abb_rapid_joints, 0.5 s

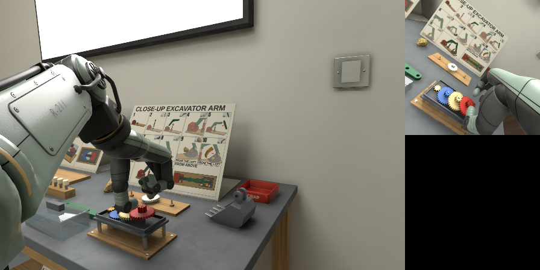R joints -50 -12 119 -26 -76 41, 398 262 79, 6 1 -100, 99 15 6, 16, tips 22 32 129, 23 81 131, 8 52 90, -13 48 80. Torso joints 730. Base. Camera 117 -130 280, 76 64 -14, 64 -77 -3
MoveAbsJ [-50.0,-12.1,118.8,-26.2,-75.7,41.0], vmax, fine, tool0;
g_MoveTo 15.8;
Set_thumb [22.2,31.8,128.7];
Set_index [22.8,81.1,130.7];
Set_middle [7.9,52.3,89.5];
Set_ring [-13.3,48.3,80.0];
Set_torso [730.0];
Set_base [0.0,0.0,0.0];

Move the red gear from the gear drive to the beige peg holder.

MoveAbsJ [-50.4,-12.2,117.8,-27.0,-74.7,42.1], vmax, fine, tool0;
g_MoveTo 16.0;
Set_thumb [22.3,30.9,128.8];
Set_index [23.0,80.9,130.4];
Set_middle [7.9,52.4,89.7];
Set_ring [-13.3,48.2,80.1];
Set_base [0.2,0.0,0.0];
